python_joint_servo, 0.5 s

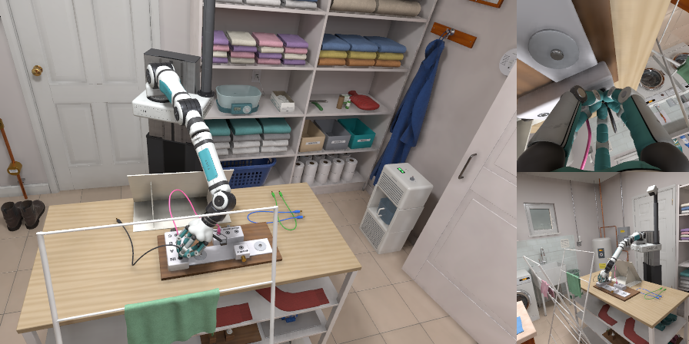R joints -38 87 35 -43 64 107, 719 329 81, 39 -47 -79, 54 -57 61, 12, tips 0 -10 145, 10 -2 145, 9 13 146, -10 12 146, -10 -2 144. Torso joints 858. Base. Camera 1565 613 1096, -82 -5 -57, -15 98 12
arm.servo_j([-0.671, 1.519, 0.616, -0.744, 1.126, 1.872])
arm.gripper.move(0.012)
arm.move_thumb(0.000, -0.010, 0.145)
arm.move_index(0.010, -0.002, 0.145)
arm.move_middle(0.009, 0.013, 0.146)
arm.move_ring(-0.010, 0.012, 0.146)
arm.move_little(-0.010, -0.002, 0.144)
torso.move(0.858)
base.move(0.000, 0.000, 0.000)

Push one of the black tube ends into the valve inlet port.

arm.servo_j([-0.668, 1.520, 0.612, -0.730, 1.126, 1.861])
arm.gripper.move(0.035)
arm.move_thumb(0.000, -0.025, 0.147)
arm.move_index(0.024, -0.008, 0.147)
arm.move_middle(0.015, 0.021, 0.147)
arm.move_ring(-0.016, 0.021, 0.147)
arm.move_little(-0.024, -0.008, 0.147)
